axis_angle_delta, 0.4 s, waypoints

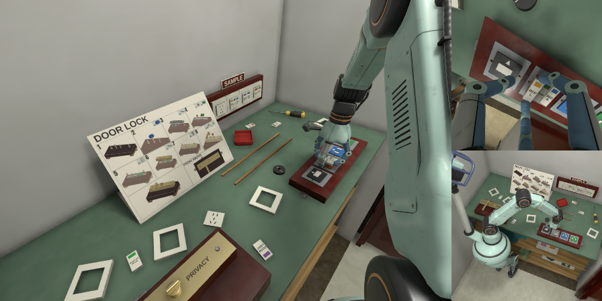R 291 -414 71, 0 10 -99, 10 -99 -10, 50, tips 0 -30 145, 30 14 146, -32 16 146. Base. Camera 65 182 547, 65 -48 -60, -63 -77 -6

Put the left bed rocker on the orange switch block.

position: -0.1 -0.2 -0.2; rotation: 0.05 0.00 -1.00 1.1; gripper: 3.5; thumb: 0.0 0.0 0.0; index: -0.7 -0.1 -0.1; middle: 0.7 -0.1 -0.2
base: 0.0 0.0 0.0
